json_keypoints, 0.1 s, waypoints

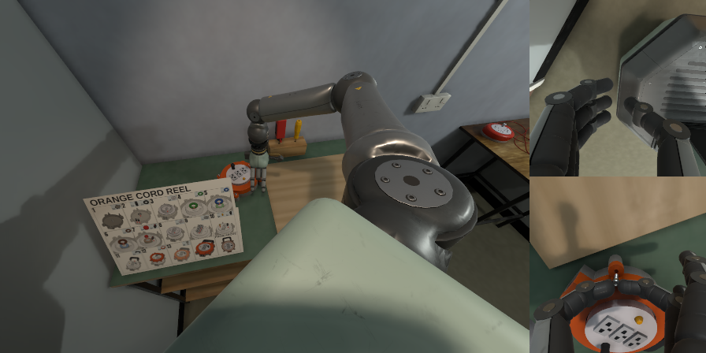R 495 -423 869, -2 2 -100, -64 77 3, 3, tips 0 -13 130, 23 78 145, 0 8 131, -23 78 145. L 121 283 435, 1 -1 -100, 1 -100 1, 13, tips 0 17 145, 23 -15 147, 0 -15 147, -23 -15 147. Base. Head -46 52. Camera 106 -55 1538, 43 -44 -79, -72 -70 0
{"right": {"points": [497.3, -425.3, 988.7, 501.9, -431.6, 868.4, 487.5, -414.1, 869.0], "thumb": [0.0, -12.6, 129.5], "index": [23.0, 78.1, 145.3], "middle": [0.0, 7.8, 130.8], "ring": [-23.0, 77.7, 144.9]}, "left": {"points": [120.0, 284.1, 555.2, 120.8, 266.6, 435.4, 120.5, 300.0, 435.1], "thumb": [0.0, 16.5, 144.8], "index": [23.0, -14.6, 146.6], "middle": [0.0, -14.6, 146.6], "ring": [-23.0, -14.6, 146.6]}, "base": [0.0, 0.0, 0.000], "head": [-0.798, 0.902]}

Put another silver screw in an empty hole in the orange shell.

{"right": {"points": [497.7, -425.0, 980.4, 501.5, -430.3, 860.2, 488.8, -414.9, 860.8], "thumb": [0.0, -7.9, 126.2], "index": [23.0, 78.0, 145.4], "middle": [0.0, 1.3, 126.2], "ring": [-23.0, 77.8, 144.8]}, "left": {"points": [120.7, 283.7, 554.9, 120.5, 266.8, 434.9, 120.5, 300.8, 434.9], "thumb": [0.0, 16.9, 144.9], "index": [23.0, -15.4, 146.6], "middle": [0.0, -15.4, 146.6], "ring": [-23.0, -15.4, 146.6]}, "base": [0.3, -0.1, 0.000], "head": [-0.786, 0.902]}
